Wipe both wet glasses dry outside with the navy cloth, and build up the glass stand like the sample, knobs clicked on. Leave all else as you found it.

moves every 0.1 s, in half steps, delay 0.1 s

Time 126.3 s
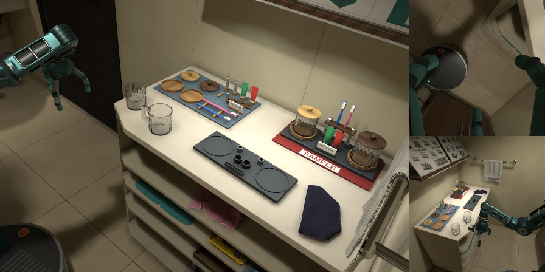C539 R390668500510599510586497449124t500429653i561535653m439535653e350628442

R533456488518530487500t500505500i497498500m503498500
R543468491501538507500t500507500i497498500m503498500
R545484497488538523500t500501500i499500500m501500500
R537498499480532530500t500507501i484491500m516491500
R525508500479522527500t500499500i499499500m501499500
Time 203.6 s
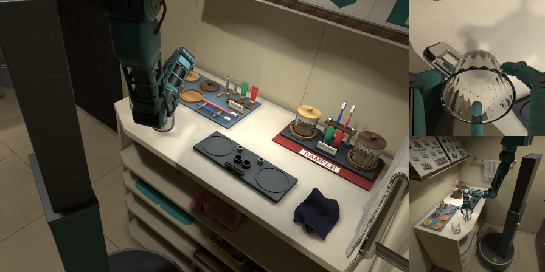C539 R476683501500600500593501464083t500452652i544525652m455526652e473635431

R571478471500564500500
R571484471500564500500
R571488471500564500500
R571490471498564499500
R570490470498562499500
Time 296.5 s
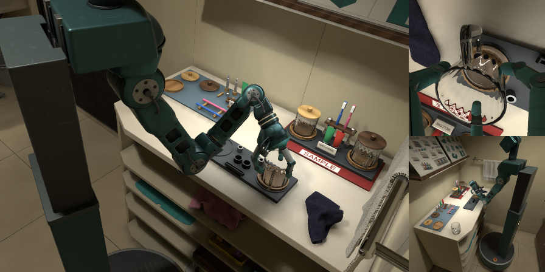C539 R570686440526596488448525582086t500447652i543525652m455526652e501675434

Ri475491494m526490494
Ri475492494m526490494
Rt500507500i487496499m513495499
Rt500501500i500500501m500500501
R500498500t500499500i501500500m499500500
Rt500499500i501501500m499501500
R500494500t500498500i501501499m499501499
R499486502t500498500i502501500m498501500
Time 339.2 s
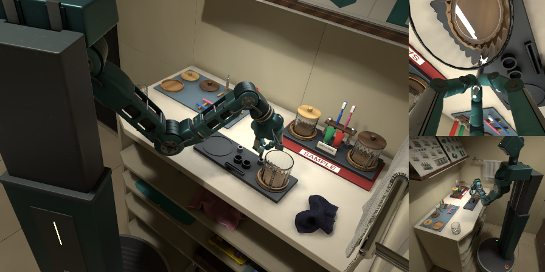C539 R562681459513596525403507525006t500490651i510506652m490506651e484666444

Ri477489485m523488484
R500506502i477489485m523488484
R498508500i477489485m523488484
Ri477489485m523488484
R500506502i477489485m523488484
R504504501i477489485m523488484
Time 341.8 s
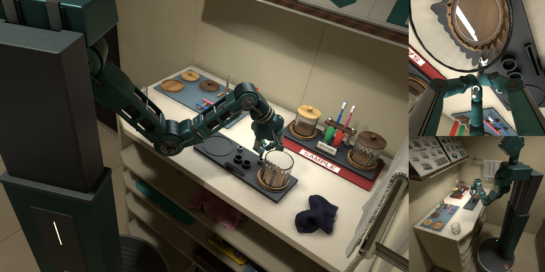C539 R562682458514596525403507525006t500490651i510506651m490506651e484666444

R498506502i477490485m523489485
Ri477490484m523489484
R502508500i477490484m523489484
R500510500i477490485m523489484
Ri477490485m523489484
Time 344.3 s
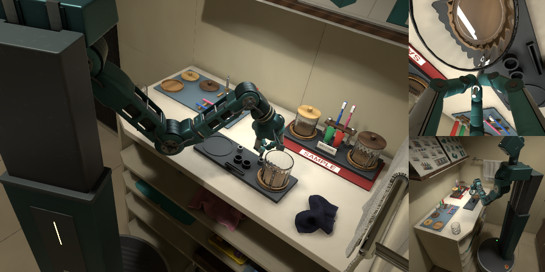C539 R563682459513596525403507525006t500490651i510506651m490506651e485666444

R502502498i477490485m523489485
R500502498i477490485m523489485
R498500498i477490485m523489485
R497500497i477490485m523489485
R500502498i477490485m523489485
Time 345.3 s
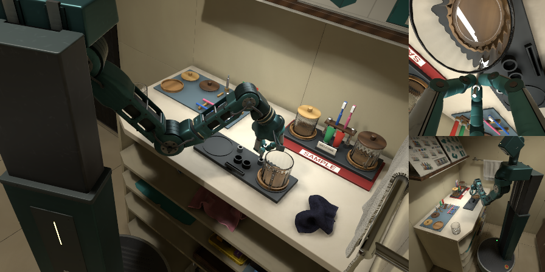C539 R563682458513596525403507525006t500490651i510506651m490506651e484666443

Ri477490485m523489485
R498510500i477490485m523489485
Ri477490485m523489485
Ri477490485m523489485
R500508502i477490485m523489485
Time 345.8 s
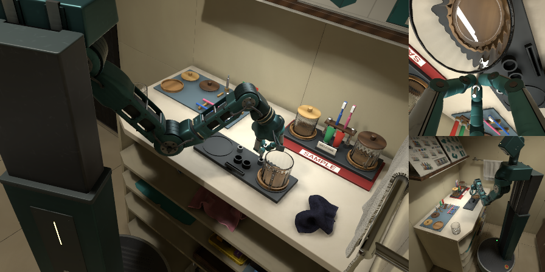C539 R563682458514596525403507525006t500490651i510506651m490506651e484666443

R498504502i477490485m523489485
R496506501i476490485m523489485
Ri476490485m523489485
R498508500i476490485m523489485
Ri476490484m523489485
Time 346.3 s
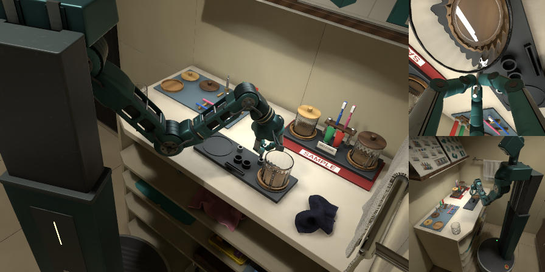C539 R562682458514596525403507525006t500490651i510506652m490506651e484666443

R500510502i476490484m523489485
R498508502i476490484m523489485
R496506501i476490484m523489485
Ri476490484m523489485
R500508502i476490484m523489485
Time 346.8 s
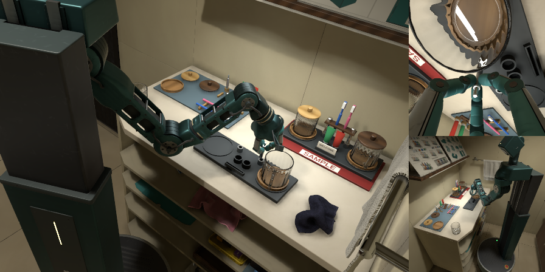C539 R562682458514596525403507525006t500490651i510506652m490506651e484666443

R500508502i476490484m523489485
R498510502i476490484m523489485
R498510500i476490484m523489485
R497508503i476490484m523489485
R495506505i476491484m523489485
Ri476490484m523489485
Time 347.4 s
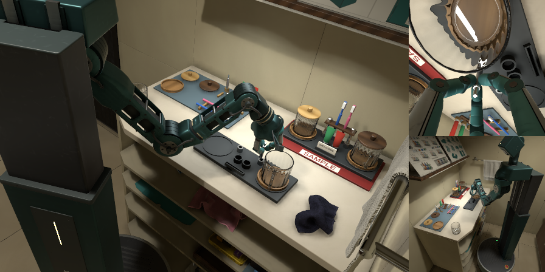C539 R562682458514596525403507525006t500490651i510506652m490506651e484667444

R497504503i476490484m523489485
R497502503i476491484m523489485
R499504504i476491484m523489485
R499502504i476491484m523489485
R497502505i476491484m523489484
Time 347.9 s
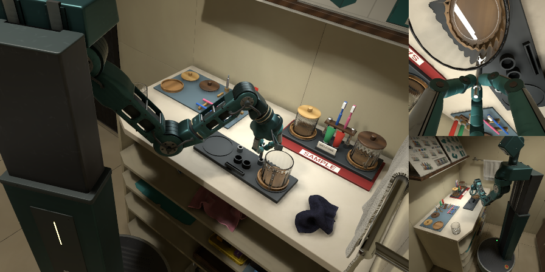C539 R562682458514596525403507525006t500490651i510506652m490506651e484667444

R499504504i476491484m523489484
R500506502i476491484m523489484
R500506498i476491484m523489484
R500508498i476491484m523489484
R500506502i476491484m523489484
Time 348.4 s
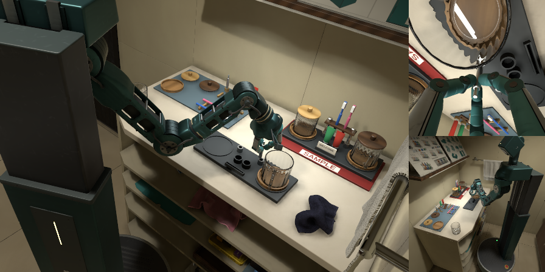C539 R561682459514596525403507525006t500490651i510506651m490506651e484667444

R501504506i476491484m523490485
Ri476491484m523490485
R501502504i476491484m523489485
R501502504i476491484m523489484
R503502503i476491484m523489484
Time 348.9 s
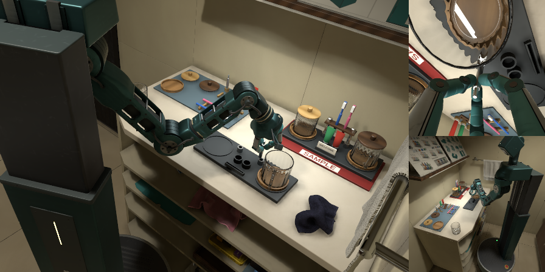C539 R562682459513596525403507525006t500490651i510506651m489506651e484666444

R502500502i476491484m523489484
R502500502i476491484m524489484
R502502502i476491484m523489484
R502504502i476491484m523489484
R502506500i476491484m523489484
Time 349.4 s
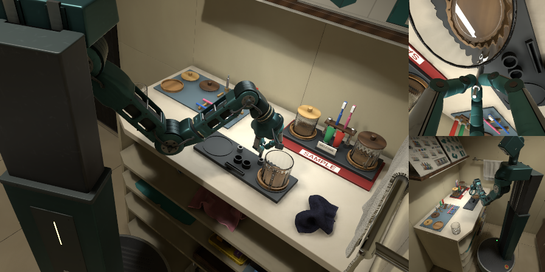C539 R562682460513596525403507525006t500490651i510506651m489506651e484666444

R500506498i476491484m524489484
R498506500i476491484m524489484
R500506500i476491484m523490484
R504504501i476491484m523490484
Rt500515491i476491484m523490484
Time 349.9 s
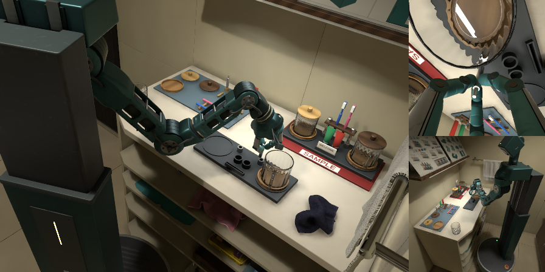C539 R562682459513596525403507525006t500490651i510506651m489506651e484666444

R502502502i476491484m524489484
R502500500i476491484m524489484
R504502499i476491484m524489484
R504500499i476491484m524489484
R504498499i476491484m523490485
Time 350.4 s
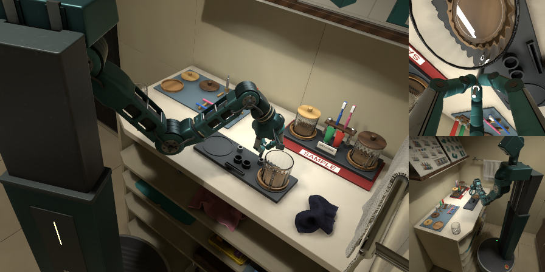C539 R563682459513596525403507525006t500490651i510506651m490506651e485666444

R502502498i476491484m523489484
R502504498i476491484m524489484
R500506500i476491484m524489484
R498508500i476491484m523490485
Ri476491484m523490485
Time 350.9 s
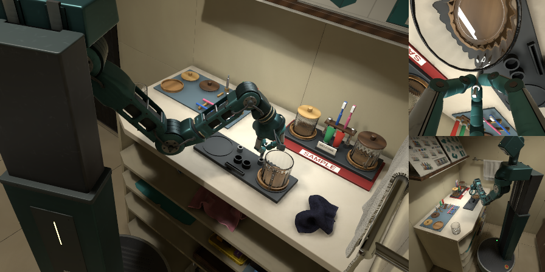C539 R563682459513596525403507525006t500490651i510506651m490506651e485666444

R498508502i476491484m523490485
R501510504i476491484m523490485
Ri476491484m523490485
Ri476491484m523490485
Ri476491484m523490485
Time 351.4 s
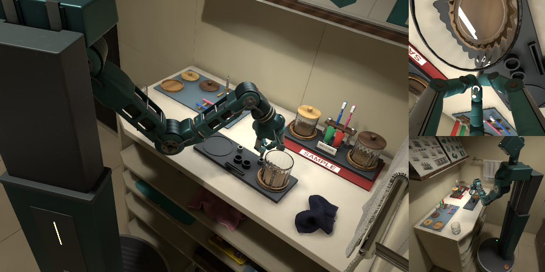C539 R563682459514596525403507525006t500490651i510506651m489506651e485666444

Ri476491485m523490485
R498506500i476491485m523490485
R500506500i476491485m523490485
Ri476491484m523490485
Ri476491484m523490485
R500508500i476491484m523490485
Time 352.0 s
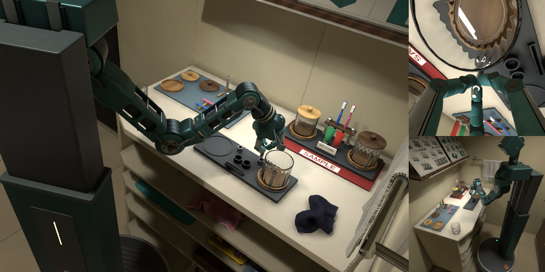C539 R563682459513596525403507525006t500490651i510506651m489506651e485666444

R500510500i476491484m523490485
R498508500i476491484m523490485
R498506498i476491484m523490485
R500506498i476491484m523490485
Ri476491484m523490485
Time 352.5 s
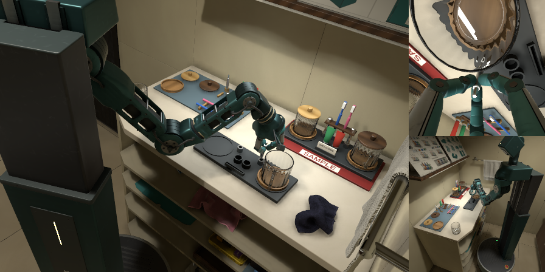C539 R563682458513596525403507525006t500490651i510506651m490506651e485666444

R500508500i476491484m523490485
Ri476491484m523490485
R500510502i476491484m523490485
R498508500i476491484m523490485
R498506498i476491484m523490485
Ri476491484m523490485
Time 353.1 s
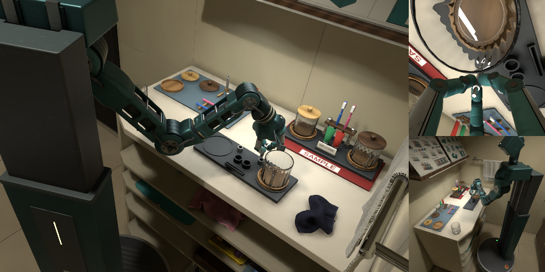C539 R563682458514596525403507525006t500490651i510506651m490506651e485666444

R500508500i475491484m523490485
Ri475491484m523490485
R500510500i475491484m523490485
R498510500i475491484m523490485
R496506499i475491484m523490486
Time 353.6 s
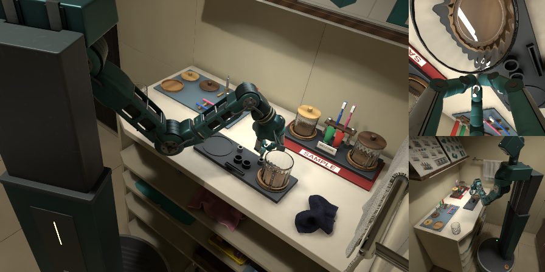C539 R563682458514596525403507525006t500490651i510506651m490506651e485666444

R498506500i475491484m523490486
R502508500i475491483m523490485
Ri475491483m523490485
R500510500i475491483m523490485
Ri475491483m523490485
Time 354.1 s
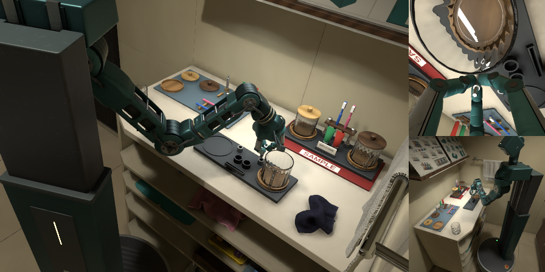C539 R563682458514596525403507525006t500490651i510506651m490506651e485666443

R498508500i475491484m523490486
R494504499i475491484m523490486
R496504501i475491484m523490486
R500506500i475491483m523490485
Ri475491483m523490485
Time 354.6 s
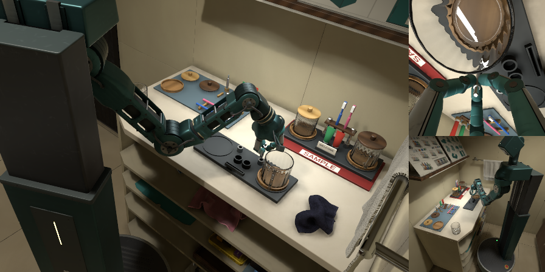C539 R563682458513596525403507525006t500490651i510506652m490506651e485666443

Ri475491483m523490485
Ri475491483m523490485
R500498500500500500500i475491483m523490485
R498494500i475491483m523490485
R496488499i475491483m523490486
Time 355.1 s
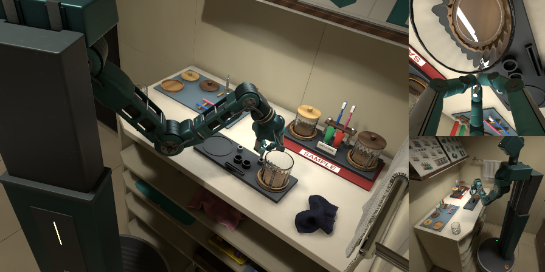C539 R563681458513596525403507525006t500490651i510506651m490506651e485666443

R487482495i475491483m523490485
R480480492498500500500i475491483m524490485
R480486494i475491483m524489484
R487492497t499515492i475491483m524489484
Ri475491483m524490484
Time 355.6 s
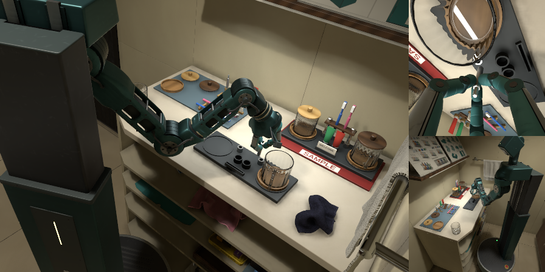C539 R559678456514596524403507525006t500490651i510506651m490506651e484666443

Ri475491483m524490485
R500500500i475491483m524490484
Ri475491483m524490484
R500498500i475491483m524490484
R502498502496500501500i475491483m524490484
R507500505492500500500i475491483m524490484
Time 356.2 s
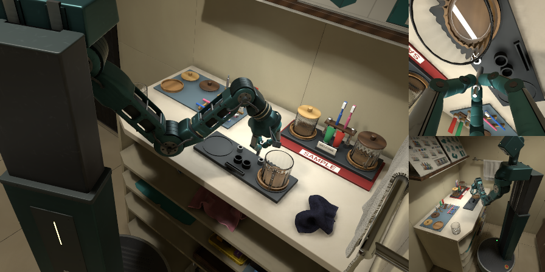C539 R559677456513596523403507525006t500490651i510506651m490506651e484666443

R508502507488500501500i475491483m524490484
R508502508485500499500i475491483m524490485
R508502507485502499500i475491483m524490485
R508504507488502501500i475491483m524490485
R507504505490500500500i475491483m524490484
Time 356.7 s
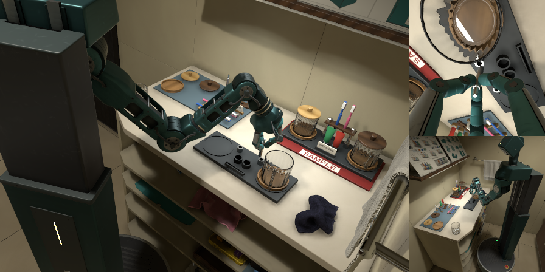C539 R561678458513598512404510525006t500490651i510506651m490506651e486665447

R507506505490500500500i475491483m524490484
R505508503492500500500i475491483m524490485
R505510503494500499500i475491483m524490485
R502512502i475491483m524490485
R500512500i475491483m524490485
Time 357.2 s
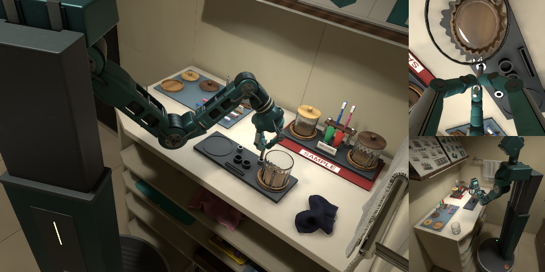C539 R563681458513599506404511524006t500490651i510506651m490506651e486664449

R500510500i475491483m524490485
R500510500i475491483m524490485
R498510500i475491483m524490485
R498512500i475491483m524490485
R500510500i475491483m524490485
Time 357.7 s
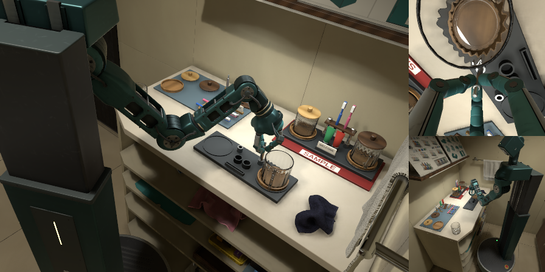C539 R563683458513599506404511524006t500490651i510506651m490506651e484666449

R500510500i475491483m524490485
R500510500i475491483m524489485
R500512500i475491482m524489484
R500510500i475491483m524489484
Ri475491483m524489484
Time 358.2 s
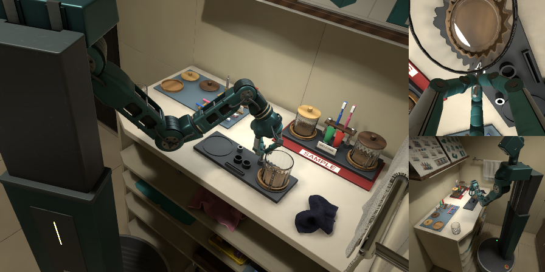C539 R563686458513599506404511524006t500490651i510506651m490506651e483666449

R500502500i475491483m524489484
Ri475491483m524489484
Ri475491483m524490484
Ri475491483m524489484
Rt500510495i483494490m516493491
Rt500502499i496499498m504498498
R500498500t500499500i501500500m499500500
Rt500499500i501501500m499501500
R500496500t500498500i501501500m499501500
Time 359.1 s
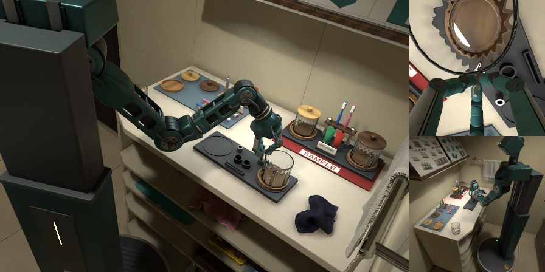C539 R563686458513599506404511524010t500488652i512507652m488507652e483666449

R500490500t500498499i501501499m498501499
R500480500t500492500i506503500m494503500
R498460500t500491500i507504500m493504500
R496442511500498500500t500493501m495503501
R491438543500492498500
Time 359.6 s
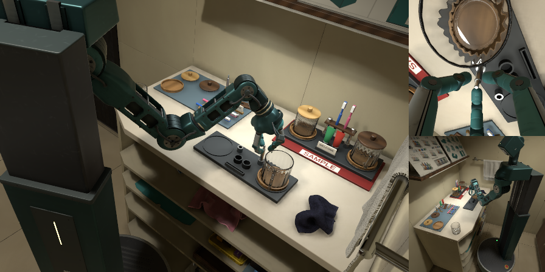C539 R562678459513599506403512523025t500479652i518510652m482511652e486664450

R484450577498484498500
R479470603497478497500t500499500
R476484616497476497500
R475492620497476495500
R475494620499476494500
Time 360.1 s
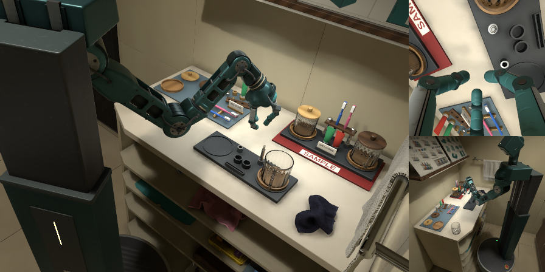C539 R557671485516599506401515505028t500478652i519511652m481511652e486661463

R475498618499476496500
R475498618499476496500
R475498620499474494500
R475500620499474494500
R477500620499476494500
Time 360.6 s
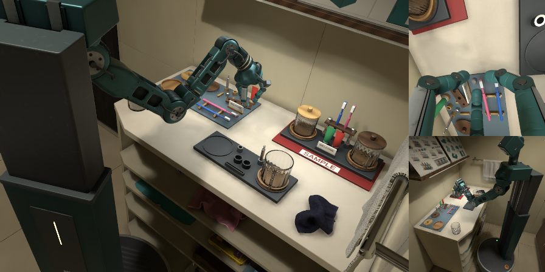C539 R551670516518598508403519483028t500478652i519511652m481511652e482657477

R477500618501476494500
R475502618501474494500
R475504618501474496500
R475504620501476494500
R477504620501476494500
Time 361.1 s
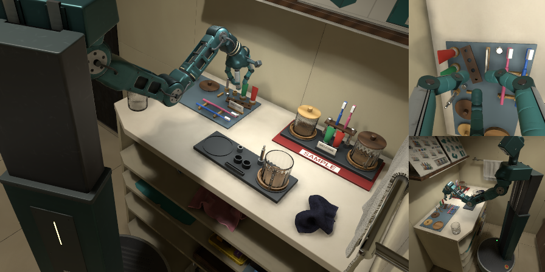C539 R545671547521597511411524462028t500478652i519511652m481511652e478649490

R477508618501476494500
R477510611503476495500
R479510593503480495500
R484510569501486496500
R491510545502490498500
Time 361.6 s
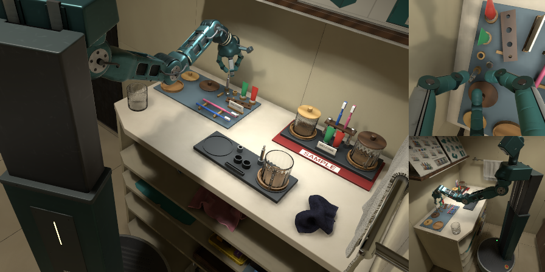C539 R540673573522596515420527446028t500478652i519511652m481511652e475637502

R497510525
R499508513502498500500
R499506506
hold
hold
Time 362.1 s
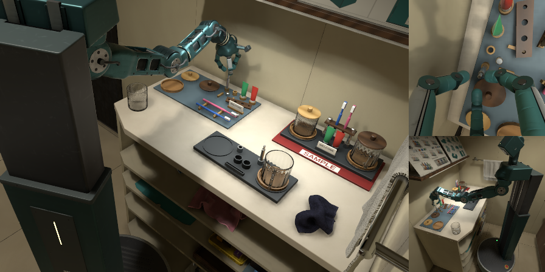C539 R539675577522596516422528444028t500478652i519511652m481511652e475634504

R500506500500498498500
R500518500500496498500
R500534500
R500544500
R500544500
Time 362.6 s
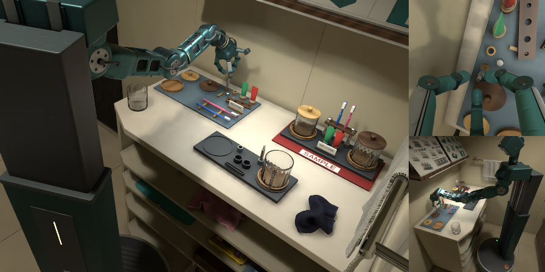C539 R539681577523596517423528443028t500478652i519511652m481511652e475635503

R500536500
R500524500
R500516500
hold
hold
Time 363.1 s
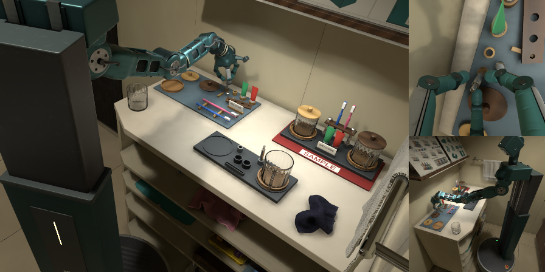C539 R539687577523596517423528443028t500478652i519511652m481511652e475635503

hold
Rt500504500i497498500m504498500
hold
Rt500504500m504498500
Rt500504500i497498500m504498500
Rt500504500i497498500m504498500
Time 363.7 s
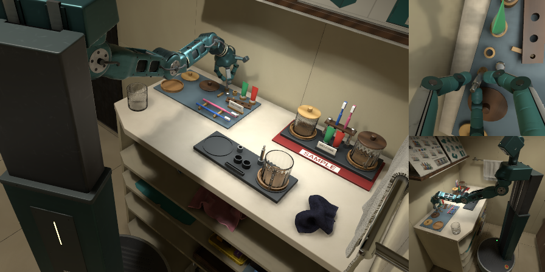C539 R539687577523596517423528443021t500482652i517510652m484509652e475635503

Rt500504500i497498500m504498500
Rt500504500i497498500m504497500
Rt500504500i497498500m504497500
Rt500504500i497498500m504497500
Rt500501500i499500500m502499499
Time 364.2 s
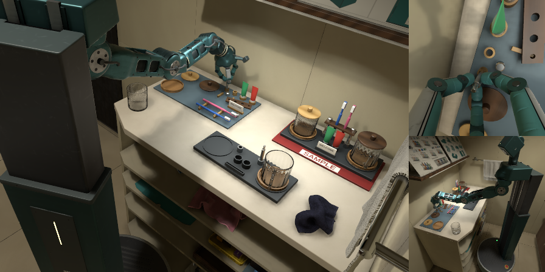C539 R539687577523596517423528443010t500488653i513507653m489506653e475635503

Rt500507496i491495495m510494494
Rt500514491i482490488m519489486
Rt500518488i477487483m524486482
Rt500517490i478487484m523487483
R500496500i478487485
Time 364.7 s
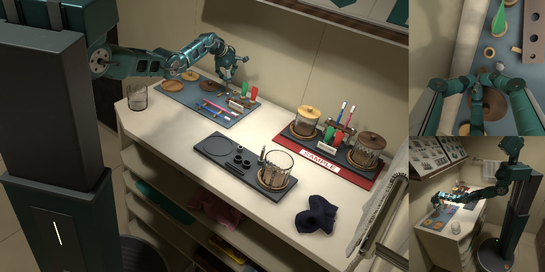C539 R539688577523596517423528443006t500490651i511507651m491505652e475635503

R500490500
R502476498
R501460494500502500500
R503452469500506500500t500511495i484491491m516491490
R504456432498514502500i485491491
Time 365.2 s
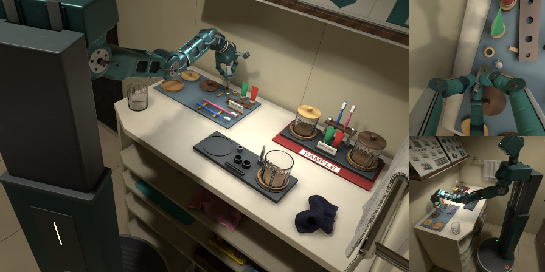C539 R539680575523596516422528444006t500490651i512507651m491505652e475638502

R503468399499520504500t500511494i483491490m517491489
R504476385499524504500t500514492i481489488m519489487
R504484378497526505500t500515491i479488486m521488485
R506490376497528503500t500516491i478487485m523488484
R507494374497528503500
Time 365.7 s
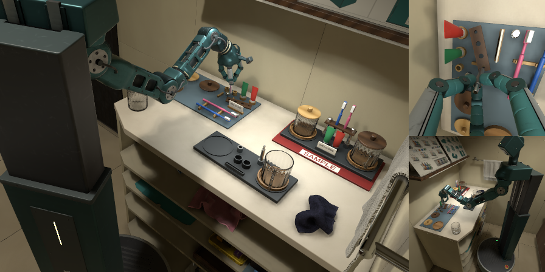C539 R540674546523597511411526461006t500490651i512507651m491505652e473655489

R505496374497526505500
R505496374497526505500
R507500374497528505500
R507502374497528505500
R505502374499528504500
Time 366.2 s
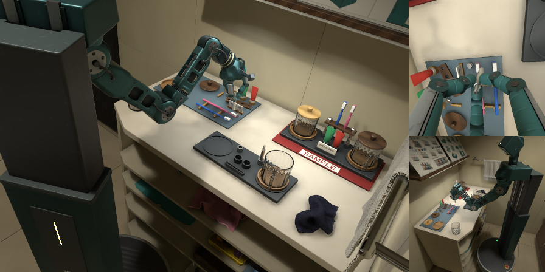C539 R541673513522597505404522483006t500490651i512507651m491505652e474664475

R506504376499526504500
R506508376497526505500
R505512382497524505500
R503512403498522502500
R503512430498516502500
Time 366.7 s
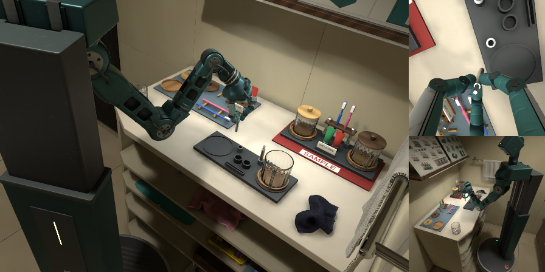C539 R542675483519598500402519504006t500490651i512507651m491505652e474670462

R503514456498510502500
R503514475
R500512492498502500500
R500506498i477488484m523488484
Rm523488484
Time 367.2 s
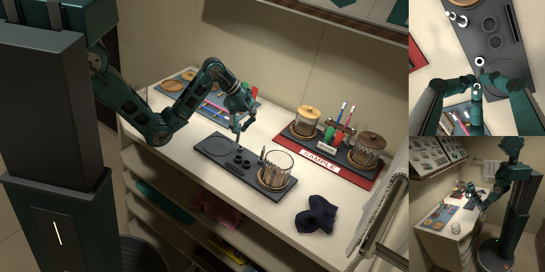C539 R543678477518598498402518509006t500490651i512507651m491505652e473671459

R500500500i477488484m523488484
Rt500512494i482490489m518491489
Rt500510495i484492491m517492490
R502500500i484492490m517492489
R503500497i484492490m517492489
R507500494i484491490m517492490
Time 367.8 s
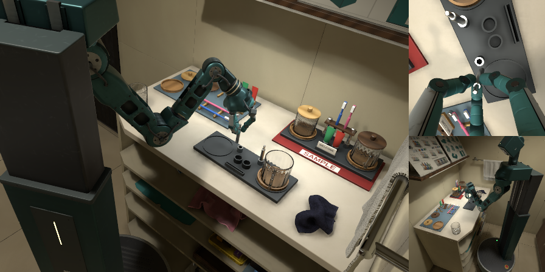C539 R543679477518598498402518509006t500490652i512507651m491505652e473671459

R508500492i484492490m517492490
R508502492502500500500i484492490m517492490
R507502494i484492490m517492490
R507504494i484492490m517492489
R507506494i484492490m517493489
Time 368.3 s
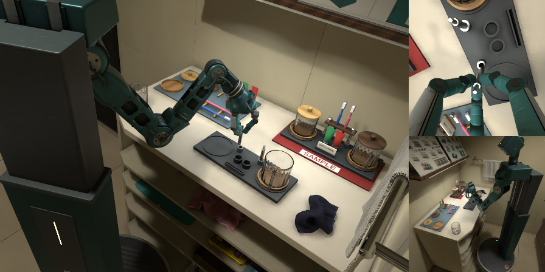C539 R545679475518598499402518509006t500490652i512507651m491505652e473671458

R505508495i484492490m517493489
R503510497i484492490m517493490
R502510498i484492490m517493490
R500510500i484492490m517493490
R500510500i484492490m517493490
